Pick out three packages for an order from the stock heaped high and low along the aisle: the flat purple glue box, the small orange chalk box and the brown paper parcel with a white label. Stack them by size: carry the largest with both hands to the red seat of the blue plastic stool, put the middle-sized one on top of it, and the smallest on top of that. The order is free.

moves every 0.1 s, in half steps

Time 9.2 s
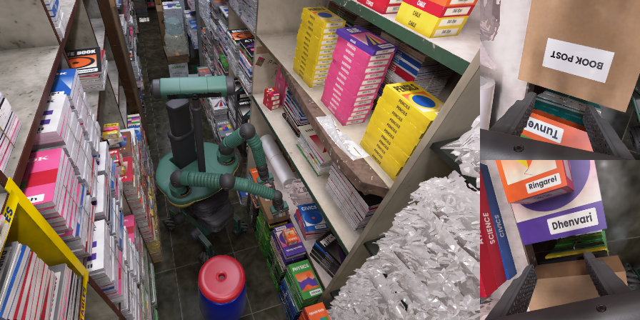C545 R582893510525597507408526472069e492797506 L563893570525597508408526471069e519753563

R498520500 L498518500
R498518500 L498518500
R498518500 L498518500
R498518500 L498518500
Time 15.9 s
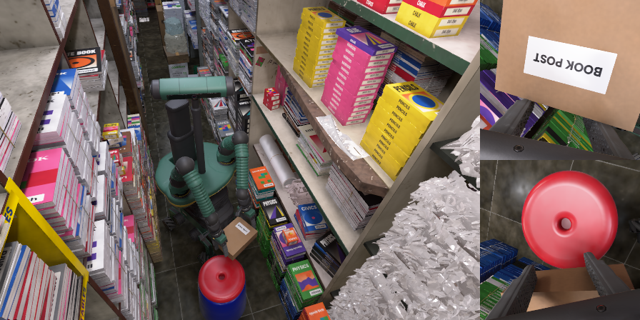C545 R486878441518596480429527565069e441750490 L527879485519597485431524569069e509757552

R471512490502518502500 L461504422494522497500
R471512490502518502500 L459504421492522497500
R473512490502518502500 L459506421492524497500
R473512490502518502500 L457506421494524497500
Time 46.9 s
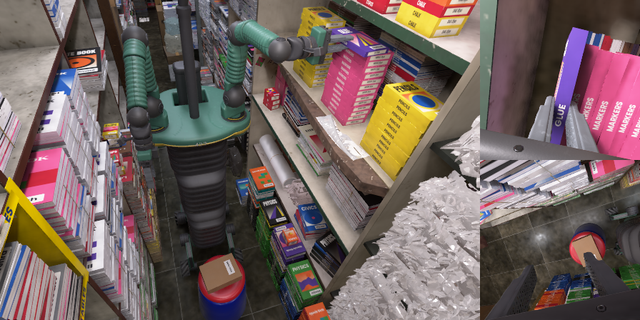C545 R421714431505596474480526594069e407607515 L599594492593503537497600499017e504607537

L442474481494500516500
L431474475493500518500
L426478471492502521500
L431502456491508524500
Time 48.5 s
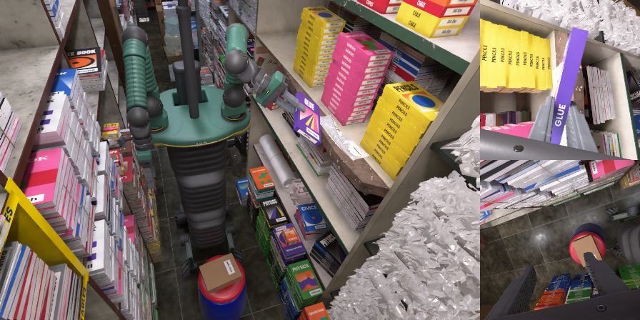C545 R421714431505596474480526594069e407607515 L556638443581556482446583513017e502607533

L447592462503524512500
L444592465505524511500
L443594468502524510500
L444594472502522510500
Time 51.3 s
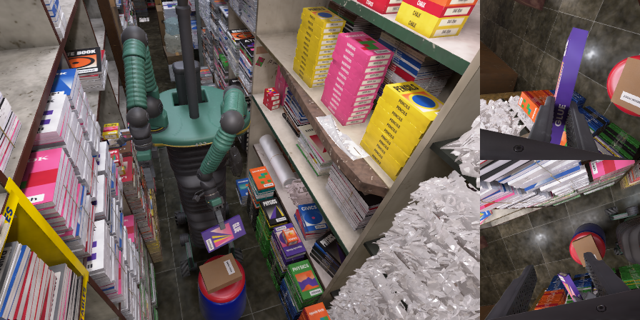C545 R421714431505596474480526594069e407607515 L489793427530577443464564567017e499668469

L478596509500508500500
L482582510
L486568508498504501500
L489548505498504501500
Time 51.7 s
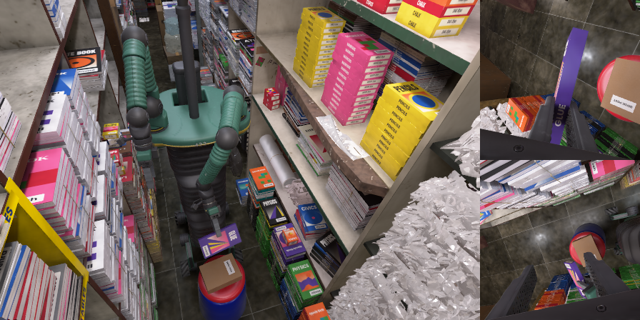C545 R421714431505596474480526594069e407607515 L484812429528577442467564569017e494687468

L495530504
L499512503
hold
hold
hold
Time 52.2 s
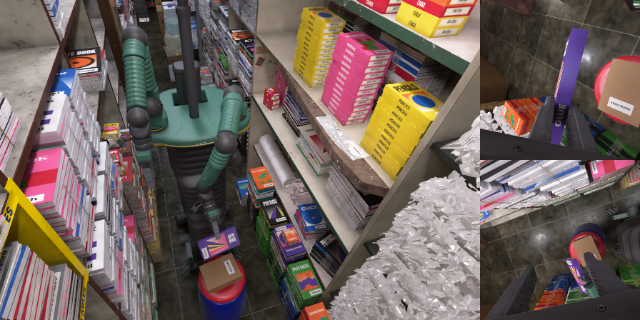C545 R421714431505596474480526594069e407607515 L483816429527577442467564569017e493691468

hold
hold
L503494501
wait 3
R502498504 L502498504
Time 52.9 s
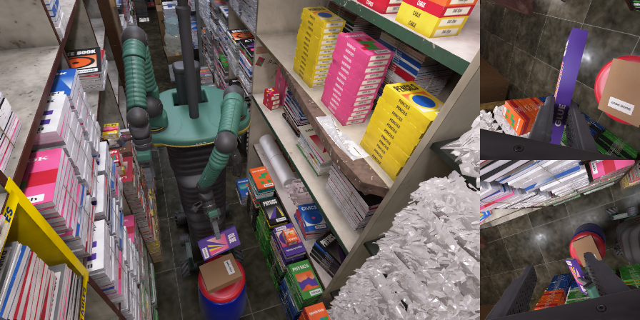C545 R421714431505596474480526594069e407607515 L484816429527577442467564569017e493691468

R502504504e499510498 L502504504e504508500
R502514504e499518498 L501514502e504518500
R502522504e499528498 L501522502e502526499
R501530502e499536498 L501530502e500532500
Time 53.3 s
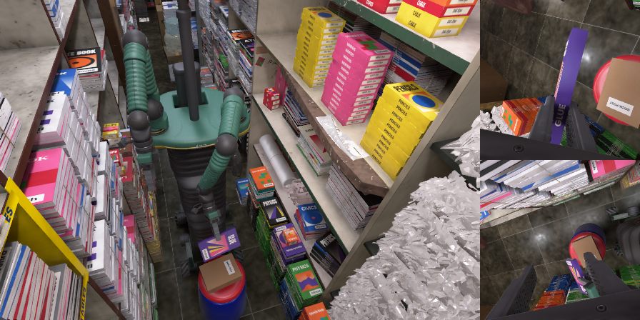C545 R421718431505596474480526594069e407610515 L484820429527577442467564569017e494694468

R502540504e500542496 L501538502e500542500
R502546504e499542494 L501546502e500548500
R502550504e498542490 L501550502e498552501
R502544504e499542494 L502544504e500546500
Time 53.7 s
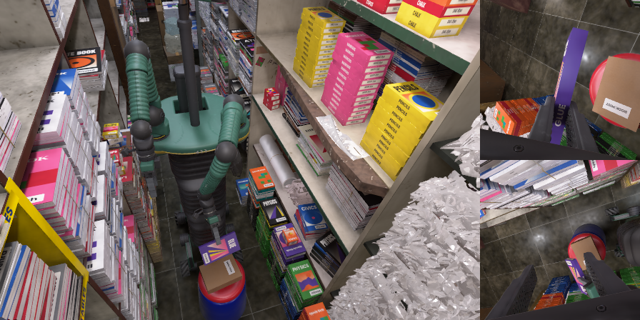C545 R421729431505597474480526594069e407619514 L484831429527577442467564569017e493705468

R501538502e499542498 L501538502e500540500
R502536504e499542498 L501536502e502538499
R502538504e499542498 L501538502e500540500
R502540504e498542496 L499540503e500542500
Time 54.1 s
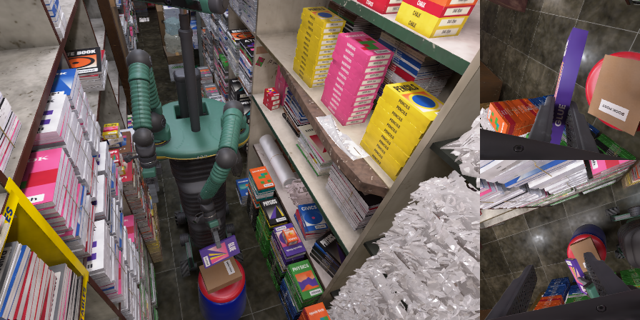C545 R421738431505596474480526594069e407628514 L484840429527577442467564569017e493714468

R501538502e499542498 L501538502e500540500
R502538504e499542498 L501538502e502540499
R500538504e499542498 L501536502e502540499
R502536504e499542498 L499536503e502538499
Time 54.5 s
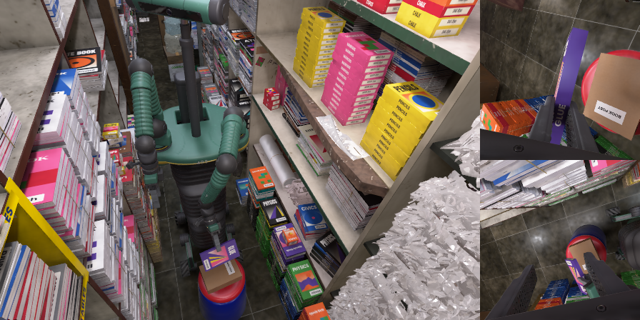C545 R421747431505596474480526594069e407637514 L484849429527577442467564569017e493723468

R501538502e501542497 L501538502e500540500
R501538502e501542497 L501538502e500540500
R502540504e498542496 L501540502e500542500
R503538503e499542498 L501538502e502540499
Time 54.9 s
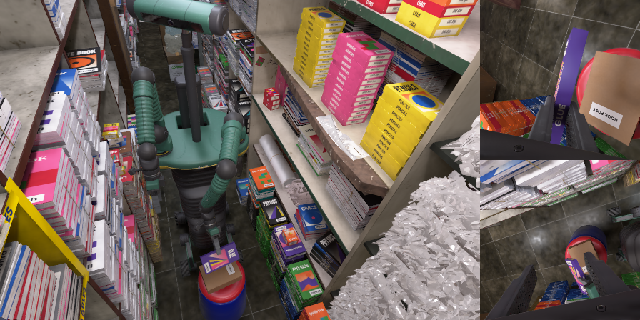C545 R421756431505596474480526594069e407646514 L484858429527577442467564569017e493732468

R502538504e499542498 L501538502e502540499
R499536503e499542498 L501534502e502538499
R502538504e499542498 L501536502e500538500
R502540504e500542496 L501540502e500542500
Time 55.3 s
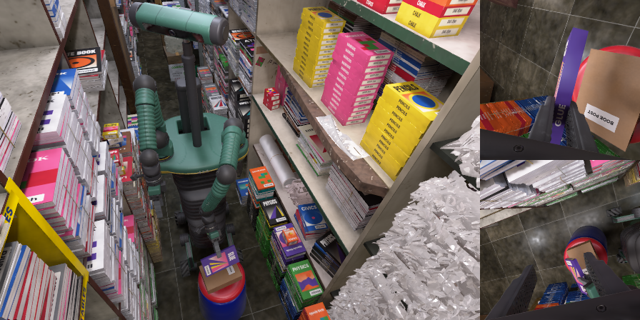C545 R421764431505596474480526594069e407655514 L484867429527577442467564569017e493740468

R502540504e500542496 L501540502e500542500
R501536502e499542498 L501536502e500538500
R501536502e499542498 L501536502e500540500
R502538504e499542498 L501538502e500540500
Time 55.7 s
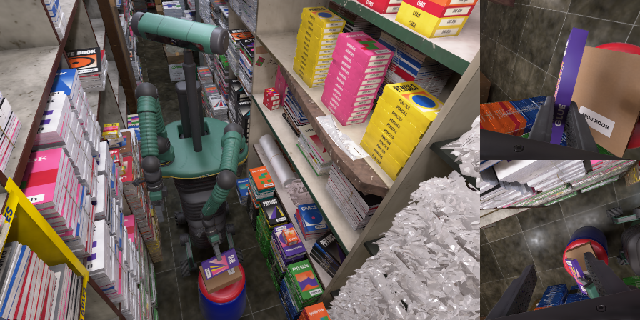C545 R421773431505596474480526594069e407663514 L484876429527577442467564569017e493749468

R502538504e499542498 L501538502e500542500
R502536504e499542498 L501536502e502540499
R501532502e501542502 L501530502e502534499
R501524502e502540506 L501522502e502526499
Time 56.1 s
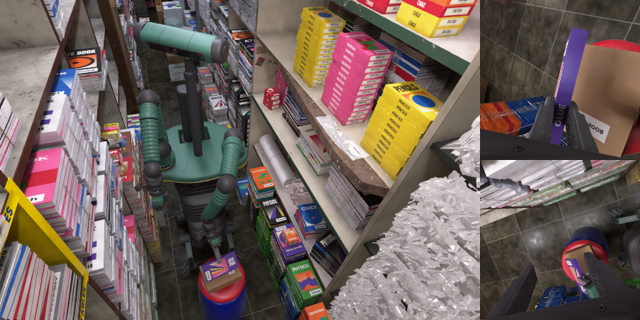C545 R421781431505596474480526594069e407672514 L484884429527577442467564569017e493758468

R501514502e502526504 L501514502
R502504504 L501506502
hold
hold
hold
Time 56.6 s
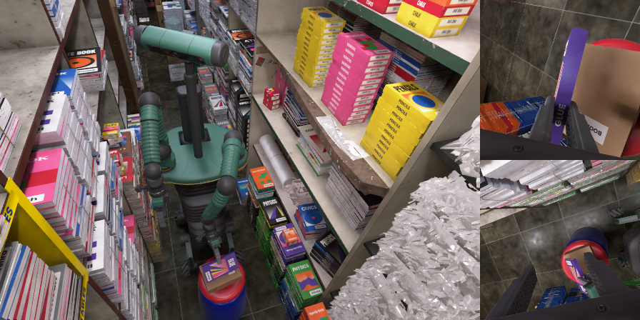C545 R421783431505596474480526594069e407676515 L484885429527577442467564569017e494760468

L503512503
R501498502 L505528502500502500500
L505538502
L503538501
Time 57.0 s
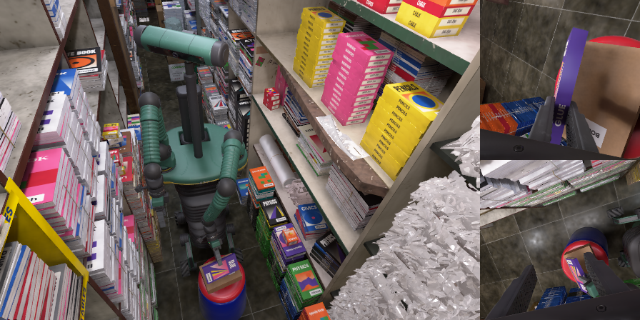C545 R421783431505596474480526594069e407676515 L485891429527577441468564570017e493765469

L503532501500500500500
L501522502500500500518
L502510504
L501502502500500500500
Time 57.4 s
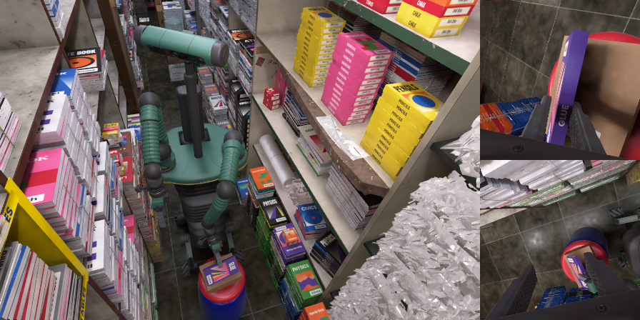C545 R421783431505596474480526594069e407676515 L485896429527577442468564570034e492770470

hold
L501498502500500500525
hold
hold
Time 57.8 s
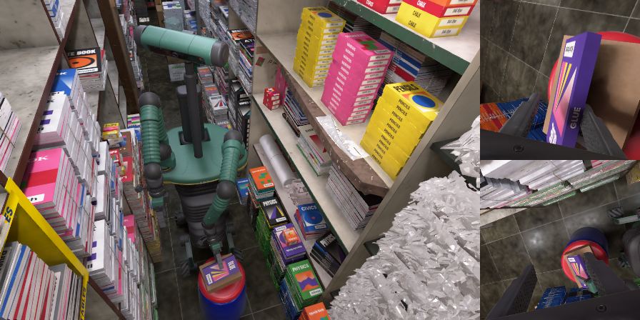C545 R421783431505596474480526594069e407676515 L485896429527577442468564570060e492770470

hold
L501496502500500500524
hold
hold
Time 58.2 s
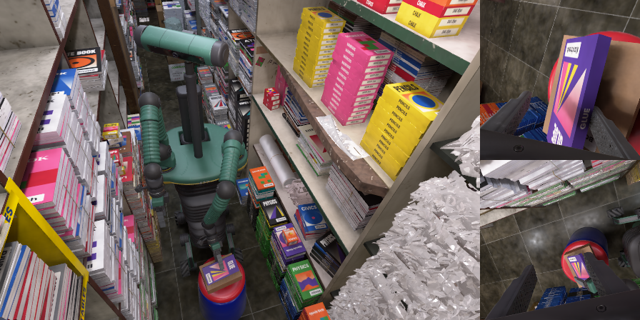C545 R421783431505596474480526594069e407676515 L485896429527577442468564570085e492770470

hold
L500498500500500500515
hold
L501496502
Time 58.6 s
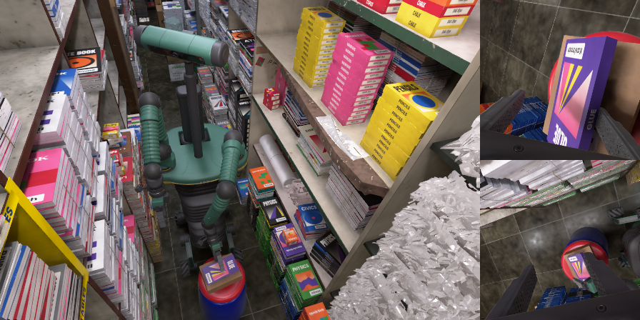C545 R421783431505596474480526594069e407676515 L485896429527577442468564570100e492770470

hold
L503500501
L502510499
L500522500
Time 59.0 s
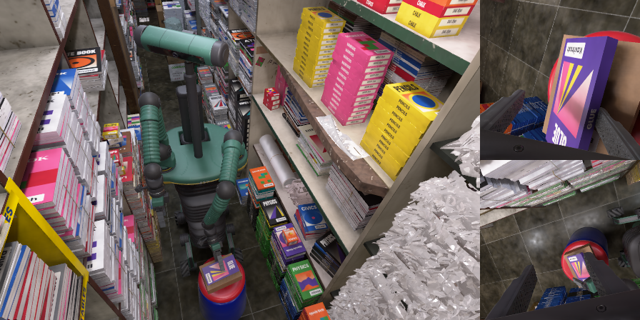C545 R421783431505596474480526594069e407676515 L485897429527577442468564570100e492771470

L498526505
L496520511
L493510518
L488502527
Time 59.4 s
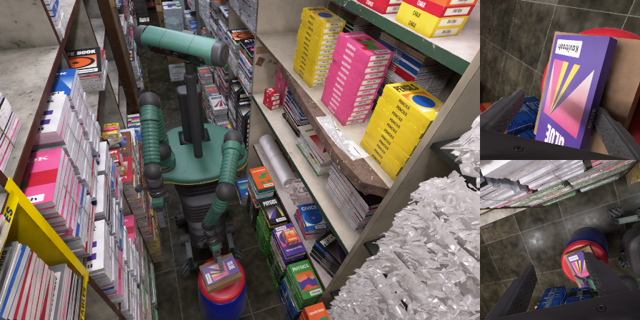C545 R421783431505596474480526594069e407676515 L484902430527577442468564570100e491776471

L486496532
L487490532
L488478529
L490466526
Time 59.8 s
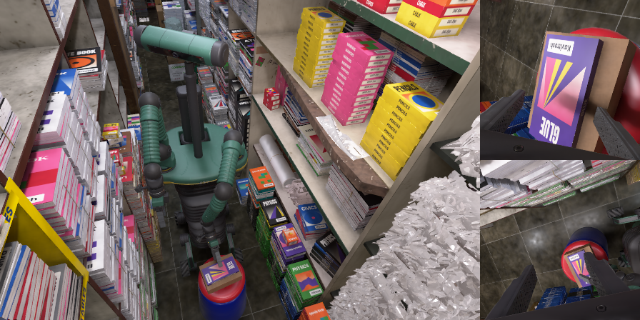C545 R421783431505596474480526594069e407676515 L481900437527577442468564570100e489774471

L493474518
hold
hold
hold
hold
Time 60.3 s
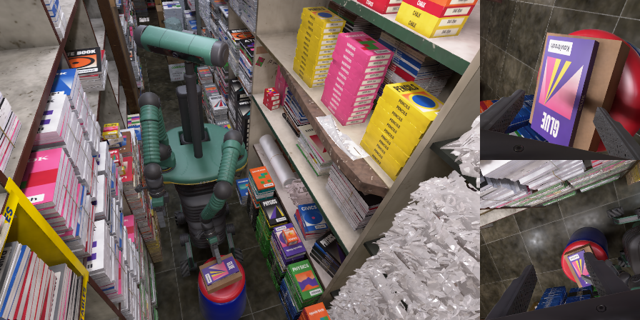C545 R421783431505596474480526594069e407676515 L480898439527577442468564570100e489772471

hold
L500498500
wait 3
L501482502
L501466502
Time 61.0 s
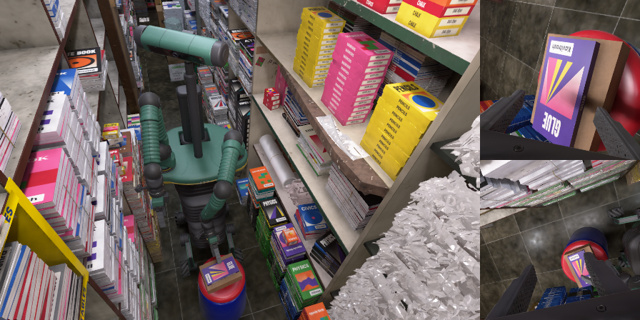C545 R421783431505596474480526594069e407676515 L480895439527577442468564570100e489771470

L506448504
L518436505502500499500e523440488
L546442515510500498500e543432488
L576456526517500499500e561432491
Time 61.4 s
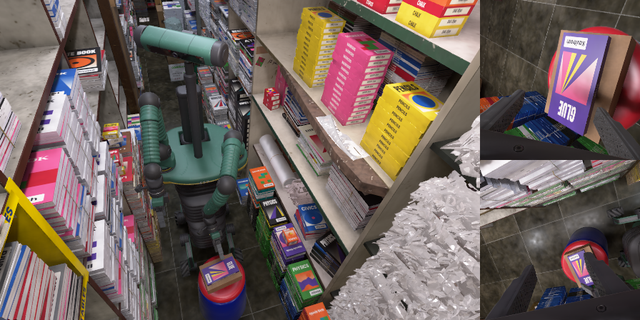C545 R421783431505596474480526594069e407676515 L484885440527579444469562572100e494759468

L594466531521500498500e568432497
L599470533523500497500
L602472535523500497500
L602474535523500499500
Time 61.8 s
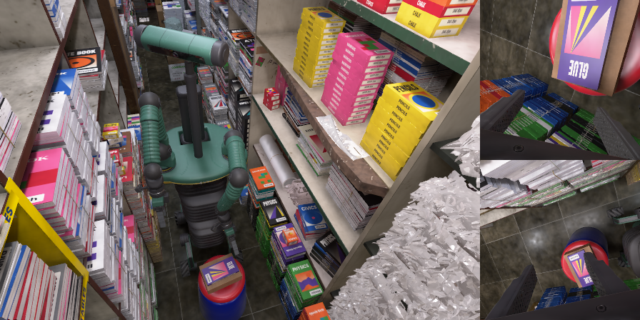C545 R421783431505596474480526594069e407675514 L507878448528587459470548582100e508746468

L602474535523500497500
L600474535523500497500
L600476535521500498500
L602478535521500498503e530458520
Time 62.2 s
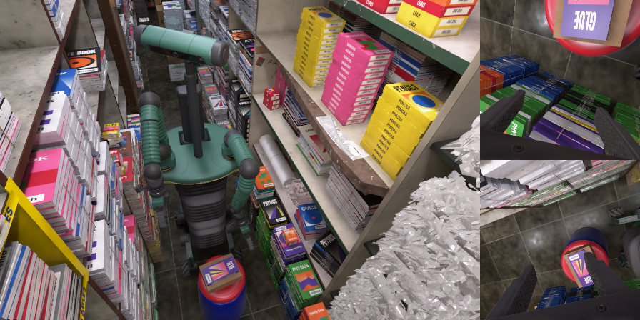C545 R421783431505596474480526594069e407675515 L529874455529592473471535589100e519735472

L602482535523500497500
L602484535523500497504
L602488535521500498500
L603492536519498498500
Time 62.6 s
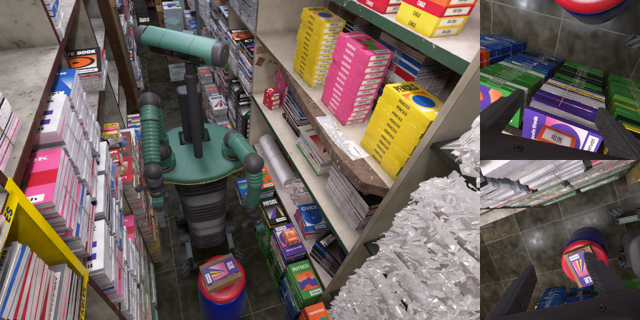C545 R421783431505596474480526594069e407676515 L550871462530595488472521594104e524729476

L604494534519500498500
L602498535518500497504
L599500533518500497500
L592500532518500497500
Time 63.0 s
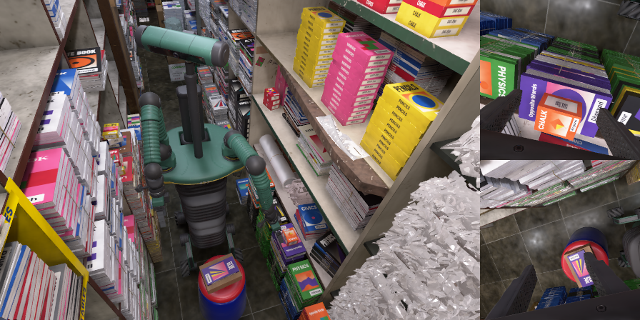C545 R421783431505596474480526594069e407676515 L572871469531595501472509596108e526732476

L579498527516500497500
L567498524512500497500
L547496517508500499500
L530496513506500498500
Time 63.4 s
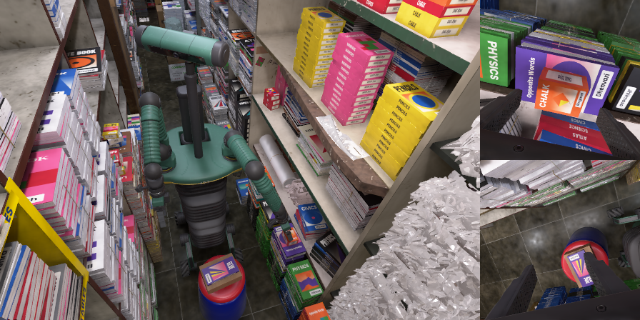C545 R421783431505596474480526594069e407676515 L585872473532594509472501596108e526738474

L514496507
hold
hold
L498498501
hold
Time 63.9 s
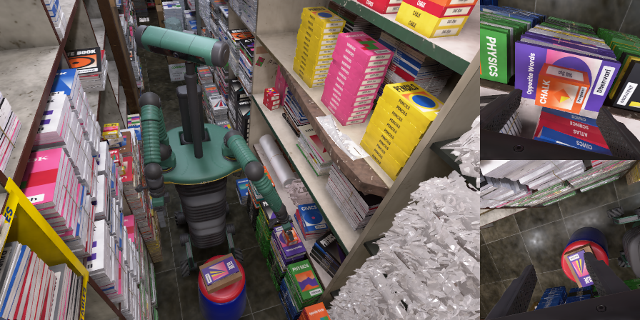C545 R421783431505596474480526594069e407676515 L586872474533594509472500596108e526739473

L503504503
L511516506
L519532509500498500500
L527546512
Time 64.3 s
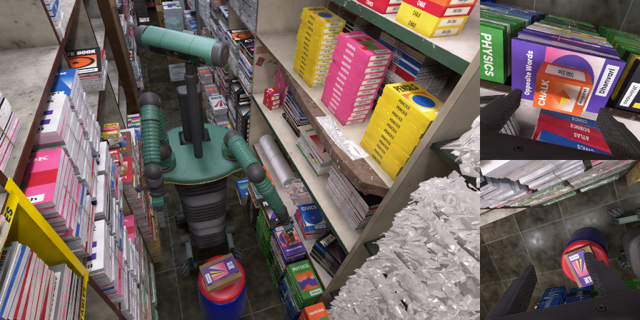C545 R421783431505596474480526594069e407676515 L589877475533594510471500596108e528743474

L525552513500498500500
L517552508e522554506
L509548505500500500500e513550505
L501546502e509546505
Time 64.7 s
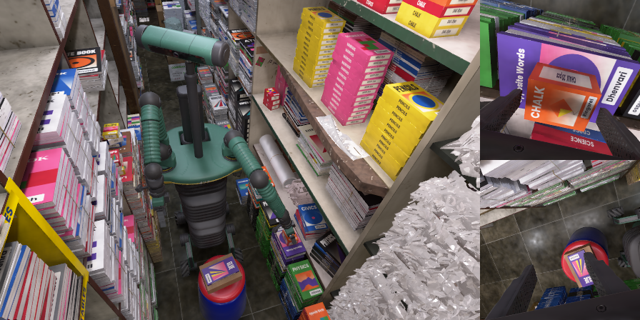C545 R421783431505596474480526594069e407676515 L592889477532594511471499596108e532755475

L498540501500500500497
L498530501
L498518501499500498497
L499506503
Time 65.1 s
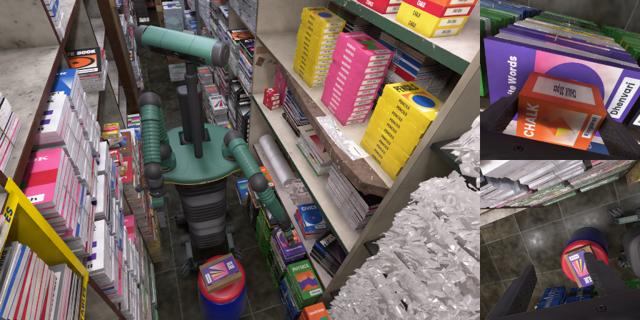C545 R421783431505596474480526594069e407676515 L592895477533594511470499596102e532762475

hold
hold
L500496500500500500497
hold
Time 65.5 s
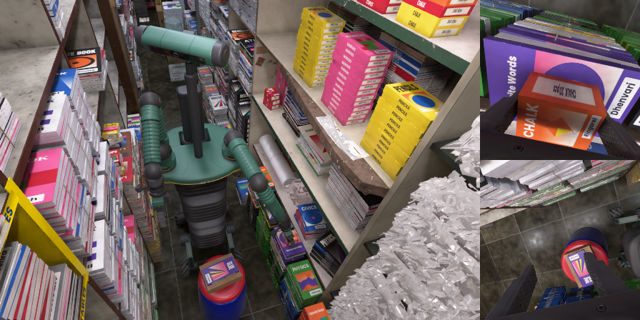C545 R421783431505596474480526594069e407676515 L592895477533594511471500596099e532762475

L498498501500500500497
hold
L498496501500500500497
hold
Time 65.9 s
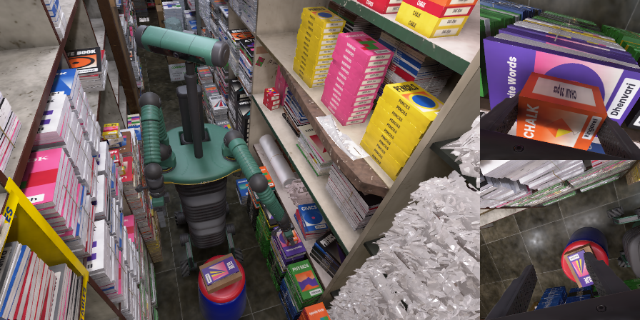C545 R421783431505596474480526594069e407676515 L592895477533594511471499596093e532762475

L500496500500500500497
hold
L499496503498500501497
hold
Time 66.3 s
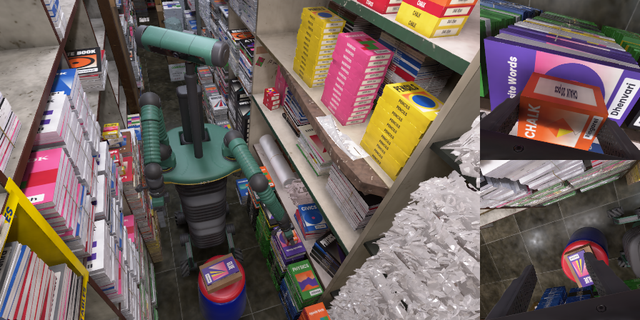C545 R421783431505596474480526594069e407676515 L592895477532594510470500596090e533762475

L501498502500500500500
hold
hold
hold
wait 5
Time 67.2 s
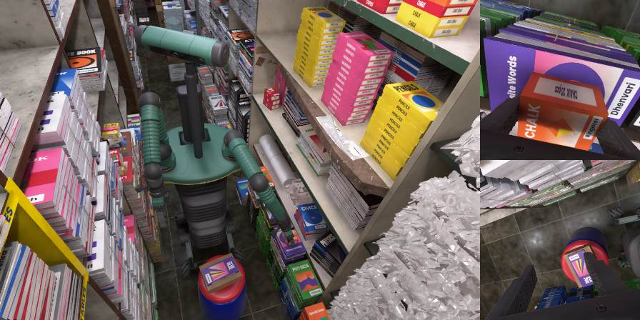C545 R421783431505596474480526594069e407676515 L592895477532594510471500596090e533762475

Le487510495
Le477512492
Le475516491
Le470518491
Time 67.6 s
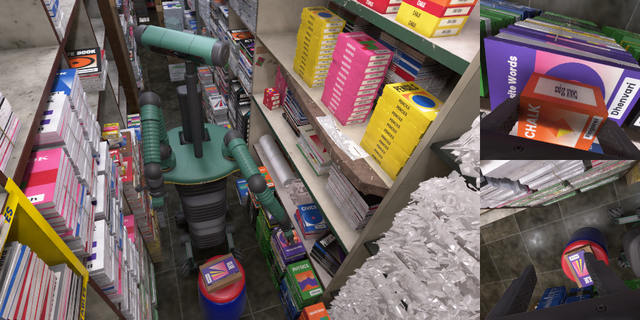C545 R421783431505596474480526594069e407676515 L592895477532594510471500596090e530764474

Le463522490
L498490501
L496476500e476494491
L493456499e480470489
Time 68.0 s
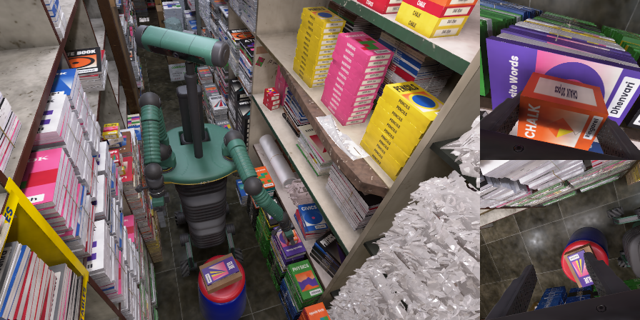C545 R421783431505596474480526594069e407676515 L592893476532594510471500596090e525765473

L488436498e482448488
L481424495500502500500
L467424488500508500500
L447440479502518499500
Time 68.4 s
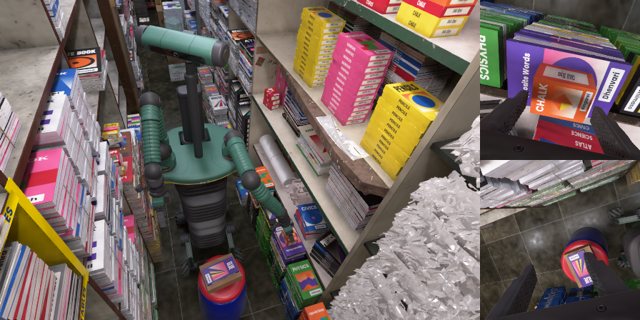C545 R421783431505596474480526594069e407676515 L588879474533594509473501596090e521750471

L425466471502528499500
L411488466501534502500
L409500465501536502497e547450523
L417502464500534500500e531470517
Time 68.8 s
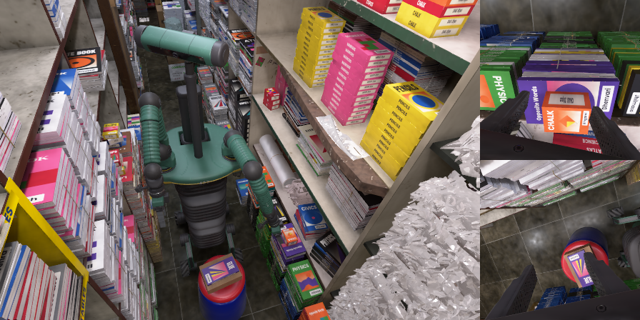C545 R421783431505596474480526594069e407676515 L571875467534594502496499600085e525737474

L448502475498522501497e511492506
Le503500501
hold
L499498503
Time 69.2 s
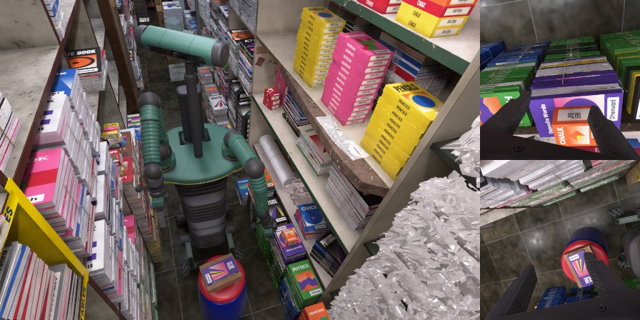C545 R421783431505596474480526594069e407676515 L564876464534594498506500600082e526735474

hold
L503496503500498500528
L515494509500494500500
L529492516500488500500
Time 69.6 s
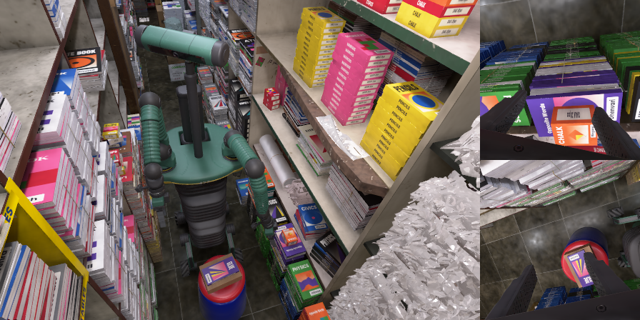C545 R421783431505596474480526594069e407676515 L565876464534594499505500600095e526735474

L544490522500482500500
L556490528500476500500
L564488533499472498500
L566488532499472498500
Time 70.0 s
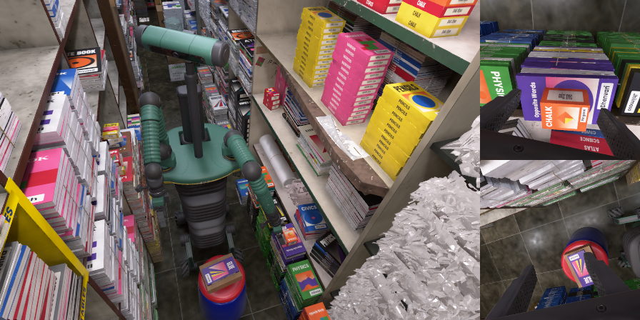C545 R421783431505596474480526594069e407676515 L577874470534594504487500599110e521739472

L561486530500476500500
L548488525500480500500
L532492519499486498500
L521494513499492498500
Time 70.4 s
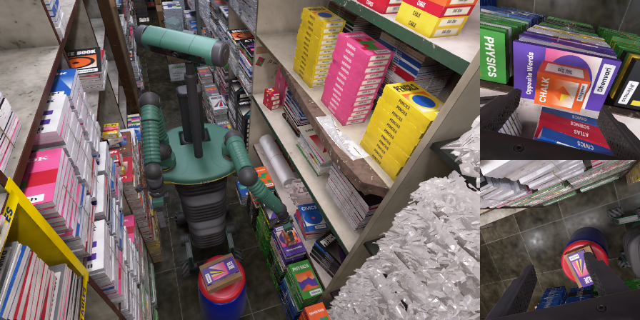C545 R421783431505596474480526594069e407676515 L587872475533594509473500596110e518745470

hold
L503496503
hold
hold
L501510502
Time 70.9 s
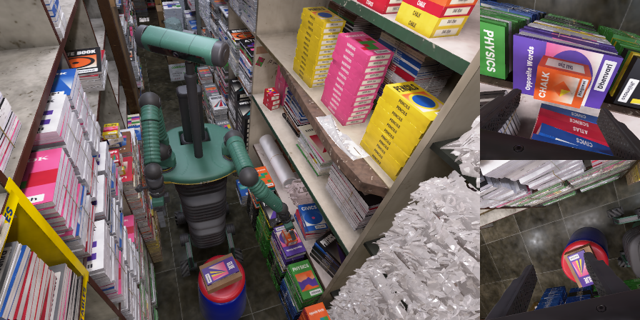C545 R421783431505596474480526594069e407676515 L589872476533594509471500596110e519746470

L505526502
L511542504
L513552505502500499500
L508554503
